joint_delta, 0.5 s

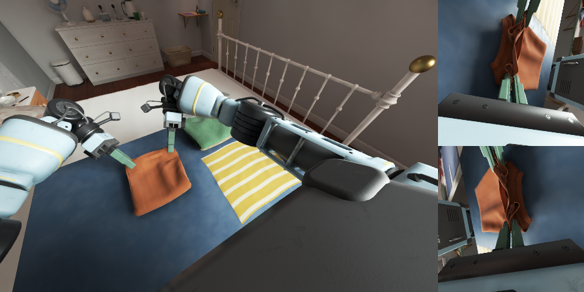R joints 107 6 -63 35 -77 110 -48, 576 -68 841, -56 43 -71, 78 0 -62, 5. L joints 108 5 -65 32 -76 110 -49, 577 60 844, -56 -42 -71, -78 0 62, 6. Torso joints 336. Base. Head -31 49. Camera 204 -41 1233, 56 -34 -75, -52 -85 0

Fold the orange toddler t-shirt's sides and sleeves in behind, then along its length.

R501534496581469437503517 L500535498584472437505516 E501500
